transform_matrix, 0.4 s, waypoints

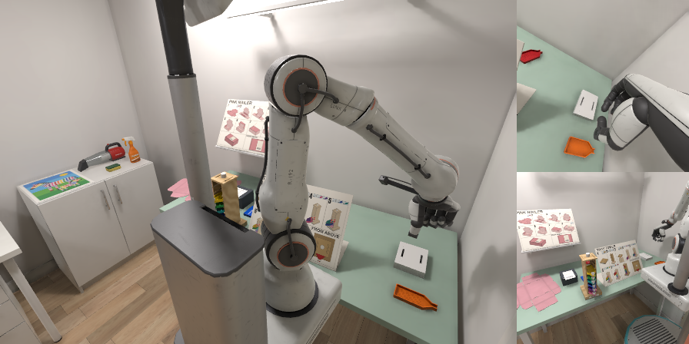R 462 -220 1029, 0 2 -100, 100 -7 -1, 3, tips 24 49 155, 26 84 157, 9 62 105, -14 57 94, -30 55 85. Base. Camera -331 -280 1561, 66 62 -42, 66 -75 -5
matrix: 0.071 0.997 -0.005 0.462 0.997 -0.071 0.015 -0.220 0.015 -0.006 -1.000 1.029; gripper: 0.003; thumb: 0.024 0.049 0.155; index: 0.026 0.084 0.157; middle: 0.009 0.062 0.105; ring: -0.014 0.057 0.094; little: -0.030 0.055 0.085
base: 0.000 0.000 0.000

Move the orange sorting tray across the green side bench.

matrix: -0.087 0.996 -0.002 0.438 0.996 0.088 0.009 -0.264 0.009 -0.002 -1.000 0.873; thumb: 0.025 0.049 0.155; little: -0.030 0.056 0.085
